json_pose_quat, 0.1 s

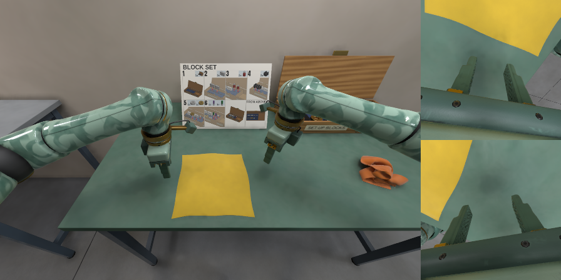R 500 -208 967, 1 1 -100, 70 -72 0, 62. L 448 132 962, -1 2 -100, -99 -15 1, 43. Base. Head 0 43. Camera 163 0 1343, 73 0 -68, 0 -100 0
{"right": {"position": [0.500, -0.208, 0.967], "rotation": [0.003, -0.927, -0.376, -0.006], "gripper": 0.062}, "left": {"position": [0.448, 0.132, 0.962], "rotation": [0.002, -0.758, 0.653, 0.010], "gripper": 0.043}, "base": [0.000, 0.000, 0.000], "head": [-0.002, 0.750]}

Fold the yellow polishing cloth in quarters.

{"right": {"position": [0.494, -0.189, 0.959], "rotation": [0.003, -0.895, -0.445, -0.007], "gripper": 0.058}, "left": {"position": [0.452, 0.122, 0.955], "rotation": [0.002, -0.747, 0.665, 0.004]}, "head": [0.000, 0.750]}
